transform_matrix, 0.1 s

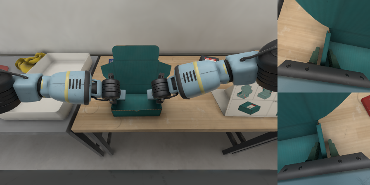R 563 -108 822, 47 -10 -88, 1 -99 12, 30. L 561 131 823, 48 12 -87, 1 -99 -13, 30. Base. Head 0 50. Camera 182 0 1318, 65 0 -76, 0 -100 0
right matrix: 0.881 0.011 0.473 0.563 0.067 -0.993 -0.102 -0.108 0.468 0.121 -0.875 0.822; gripper: 0.030
left matrix: 0.878 0.010 0.478 0.561 -0.052 -0.992 0.115 0.131 0.475 -0.126 -0.871 0.823; gripper: 0.030
base: 0.000 0.000 0.000
head: -0.001 0.873

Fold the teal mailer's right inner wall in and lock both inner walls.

right matrix: 0.866 0.003 0.499 0.565 0.070 -0.991 -0.116 -0.110 0.495 0.135 -0.859 0.804
left matrix: 0.865 0.014 0.502 0.563 -0.057 -0.990 0.126 0.134 0.499 -0.137 -0.856 0.807
